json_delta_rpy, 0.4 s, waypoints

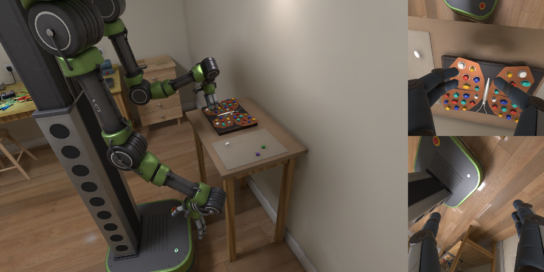R 257 -248 631, -29 8 -95, 73 -63 -28, 126, tips 0 -75 146, 12 74 147, -12 74 147. L 450 244 888, 4 -10 -99, -20 97 -11, 60, tips 0 39 138, 12 -38 138, -12 -38 139. Base. Camera 329 -868 1505, 5 81 -58, 99 -12 -9

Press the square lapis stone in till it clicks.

{"right": {"position": {"x": 0.1, "y": 0.0, "z": -0.1}}, "left": {"position": {"x": -51.5, "y": -4.3, "z": 44.6}, "rotation": {"roll": 5.7, "pitch": -5.2, "yaw": -4.9}, "grip": 0.48, "thumb": {"thumb_x": 0.0, "thumb_y": 0.0, "thumb_z": 0.1}, "index": {"index_x": 0.0, "index_y": -0.9, "index_z": 0.5}, "middle": {"middle_x": 0.0, "middle_y": -0.9, "middle_z": 0.5}}, "base": {"forward": 0.0, "left": -0.1, "turn_left": 0.0}}
